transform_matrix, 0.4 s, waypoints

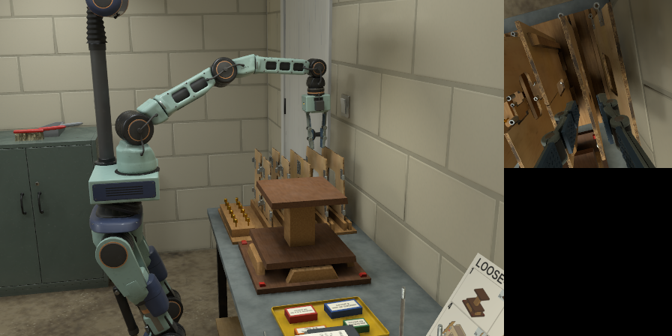R 697 138 308, 3 0 -100, 100 2 3, 30. Base. Camera 118 -1864 742, 16 96 -25, 99 -17 -2
matrix: -0.023 0.999 0.033 0.697 1.000 0.023 0.001 0.138 0.000 0.033 -0.999 0.308; gripper: 0.030
base: 0.000 0.000 0.000

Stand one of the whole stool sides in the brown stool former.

matrix: -0.014 0.999 0.043 0.696 1.000 0.014 0.003 0.143 0.003 0.043 -0.999 0.275; gripper: 0.000
